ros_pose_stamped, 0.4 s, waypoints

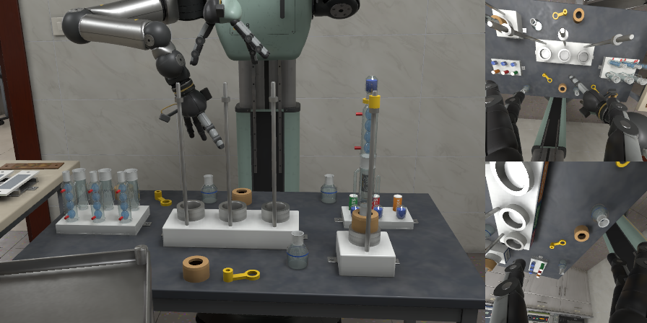R 380 -133 223, -11 40 -91, -88 -46 -10, 126, tips 0 -76 145, 23 103 129, 0 74 147, -23 103 129. L 480 -73 456, 0 0 -100, 0 -100 0, 126, tips 0 76 145, 23 -102 130, 0 -74 147, -23 -102 130. Base. Camera 1784 105 611, -95 -10 -31, -10 99 -3
right_pose: {position: {x: 0.3803, y: -0.1331, z: 0.2228}, orientation: {x: -0.840, y: 0.500, z: 0.151, w: 0.148}}
right_gripper: {position: 0.1261}
right_thumb: {thumb_x: 0.0000, thumb_y: -0.0755, thumb_z: 0.1450}
right_index: {index_x: 0.0230, index_y: 0.1028, index_z: 0.1289}
right_middle: {middle_x: 0.0000, middle_y: 0.0736, middle_z: 0.1467}
right_ring: {ring_x: -0.0230, ring_y: 0.1028, ring_z: 0.1289}
left_pose: {position: {x: 0.4795, y: -0.0734, z: 0.4555}, orientation: {x: -1.000, y: 0.000, z: 0.001, w: 0.001}}
left_gripper: {position: 0.1261}
left_thumb: {thumb_x: 0.0000, thumb_y: 0.0755, thumb_z: 0.1450}
left_index: {index_x: 0.0230, index_y: -0.1015, index_z: 0.1302}
left_middle: {middle_x: 0.0000, middle_y: -0.0741, middle_z: 0.1465}
left_ring: {ring_x: -0.0230, ring_y: -0.1015, ring_z: 0.1302}
base: {forward: 0.0000, left: 0.0000, turn_left: 0.000}

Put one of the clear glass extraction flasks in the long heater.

right_pose: {position: {x: 0.3723, y: -0.1372, z: 0.2157}, orientation: {x: -0.840, y: 0.500, z: 0.151, w: 0.147}}
right_gripper: {position: 0.1077}
right_thumb: {thumb_x: 0.0000, thumb_y: -0.0621, thumb_z: 0.1453}
right_index: {index_x: 0.0230, index_y: 0.1024, index_z: 0.1287}
right_middle: {middle_x: 0.0000, middle_y: 0.0609, middle_z: 0.1470}
right_ring: {ring_x: -0.0230, ring_y: 0.1024, ring_z: 0.1287}
left_pose: {position: {x: 0.4509, y: -0.0419, z: 0.4218}, orientation: {x: -1.000, y: -0.019, z: 0.018, w: -0.001}}
left_gripper: {position: 0.1071}
left_thumb: {thumb_x: 0.0000, thumb_y: 0.0621, thumb_z: 0.1453}
left_index: {index_x: 0.0230, index_y: -0.1031, index_z: 0.1292}
left_middle: {middle_x: 0.0000, middle_y: -0.0603, middle_z: 0.1469}
left_ring: {ring_x: -0.0230, ring_y: -0.1031, ring_z: 0.1292}
